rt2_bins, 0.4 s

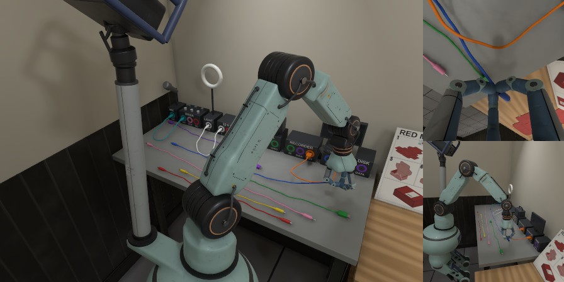R 424 -265 89, 0 -16 -99, 42 -90 14, 0, tips 0 -4 130, 9 7 131, -7 4 130. Base. Camera -437 -279 786, 70 46 -54, 52 -85 -4

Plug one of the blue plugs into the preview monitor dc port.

0 130 130 128 130 127 135 237 128 128 128 128 128 128 128 128 128 128 128 128
